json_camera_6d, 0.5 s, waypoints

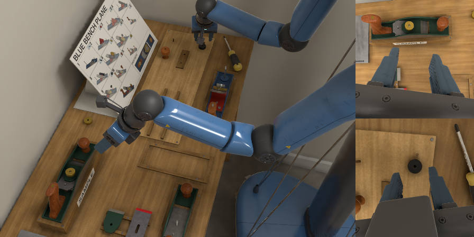R 100 -321 1740, 1 29 96, 100 1 -1, 45. L -198 63 1227, -56 43 71, 43 -58 70, 50. Base. Camera 1269, 0 -60 -80
{"right": {"position": [0.100, -0.321, 1.740], "rotation": [0.014, -0.956, 0.294, 1.000, 0.011, -0.015], "gripper": 0.045}, "left": {"position": [-0.198, 0.063, 1.227], "rotation": [-0.704, -0.696, -0.139, 0.431, -0.575, 0.695], "gripper": 0.050}, "base": [0.000, 0.000, 0.000]}

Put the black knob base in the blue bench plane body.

{"right": {"position": [0.099, -0.303, 1.793], "rotation": [0.015, -0.956, 0.295, 1.000, 0.011, -0.015], "gripper": 0.045}, "left": {"position": [-0.198, 0.063, 1.227], "rotation": [-0.704, -0.696, -0.139, 0.431, -0.575, 0.695], "gripper": 0.050}, "base": [0.000, 0.000, 0.000]}
